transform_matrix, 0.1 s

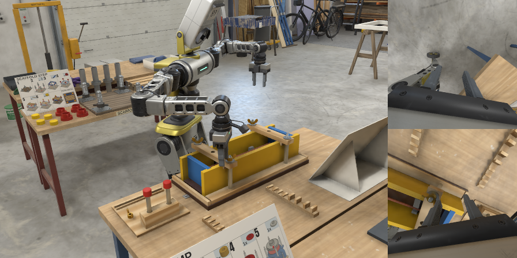R 401 -451 989, 2 1 -100, 18 -98 0, 52. L 269 399 1031, 0 0 -100, 99 -15 0, 50. Base. Camera 857 -1526 1604, -43 81 -39, 89 45 -5
right matrix: 0.984 0.177 0.021 0.401 0.177 -0.984 0.008 -0.451 0.022 -0.005 -1.000 0.989; gripper: 0.052
left matrix: 0.149 0.989 0.002 0.269 0.989 -0.149 -0.001 0.399 -0.001 0.002 -1.000 1.031; gripper: 0.050
base: 0.000 0.000 0.000

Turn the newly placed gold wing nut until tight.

right matrix: 0.975 0.220 0.013 0.384 0.220 -0.976 0.005 -0.432 0.014 -0.002 -1.000 0.989
